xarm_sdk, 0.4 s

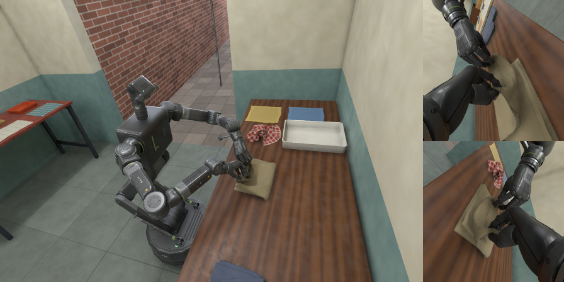R 561 -56 106, 47 5 -88, 11 99 11, 1, tips 13 40 124, 22 56 126, 4 57 126, -13 49 121, -27 52 109. L 567 64 105, 47 -5 -88, -11 99 -11, 0, tips 17 -45 122, 30 -55 125, 3 -54 125, -12 -49 122, -27 -51 109. Base. Camera 802 -897 986, -33 75 -58, 94 31 -13
right.set_servo_cartesian([560.6, -55.8, 105.5, 173.0, 27.1, 170.6])
right.set_gripper_position(11)
right.move_thumb(13.3, 40.2, 123.6)
right.move_index(22.2, 56.2, 126.0)
right.move_middle(3.5, 56.8, 125.7)
right.move_ring(-12.7, 49.5, 121.3)
right.move_little(-27.2, 51.5, 108.8)
left.set_servo_cartesian([566.9, 63.8, 105.4, -172.8, 27.4, -170.3])
left.set_gripper_position(0)
left.move_thumb(17.3, -45.3, 122.4)
left.move_index(29.7, -54.8, 125.4)
left.move_middle(3.0, -53.8, 125.0)
left.move_ring(-12.4, -48.7, 121.8)
left.move_little(-27.4, -51.1, 109.4)
base.move(0.0, 0.0, 0.0)

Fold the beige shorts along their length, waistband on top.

right.set_servo_cartesian([544.5, -53.6, 98.8, 171.5, 34.9, 169.8])
right.set_gripper_position(0)
right.move_thumb(17.0, 54.8, 118.2)
right.move_index(20.6, 45.1, 121.9)
right.move_middle(3.9, 51.2, 123.4)
right.move_ring(-12.6, 49.9, 121.1)
left.set_servo_cartesian([550.7, 66.8, 98.7, -171.2, 35.2, -169.5])
left.move_thumb(19.1, -71.8, 107.8)
left.move_index(20.1, -37.4, 117.6)
left.move_middle(4.3, -45.0, 120.5)
left.move_ring(-12.4, -49.1, 121.8)
left.move_little(-27.3, -51.0, 109.4)
base.move(0.1, 0.0, 0.0)
